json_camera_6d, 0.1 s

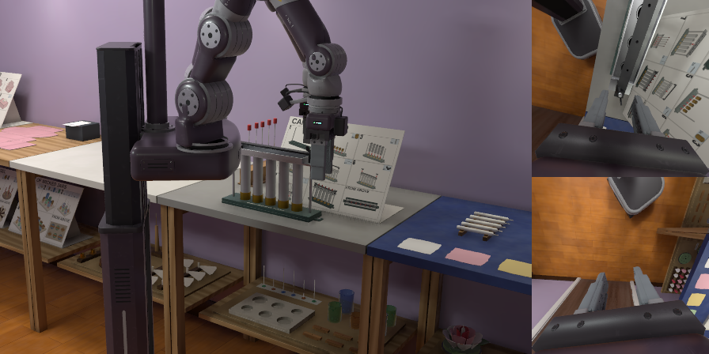R 114 -13 1331, -2 96 27, 34 -24 91, 47. L 138 -117 1949, -2 96 27, 47 -23 85, 43. Base. Camera 649, 1 -97 -26
{"right": {"position": [0.114, -0.013, 1.331], "rotation": [-0.942, -0.105, 0.319, 0.336, -0.244, 0.910], "gripper": 0.047}, "left": {"position": [0.138, -0.117, 1.949], "rotation": [-0.882, -0.147, 0.449, 0.472, -0.225, 0.853], "gripper": 0.043}, "base": [0.000, 0.000, 0.000]}

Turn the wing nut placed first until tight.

{"right": {"position": [0.114, -0.013, 1.331], "rotation": [-0.942, -0.104, 0.320, 0.336, -0.245, 0.910], "gripper": 0.047}, "left": {"position": [0.140, -0.112, 1.950], "rotation": [-0.878, -0.140, 0.457, 0.478, -0.220, 0.850], "gripper": 0.043}, "base": [0.000, 0.000, 0.000]}
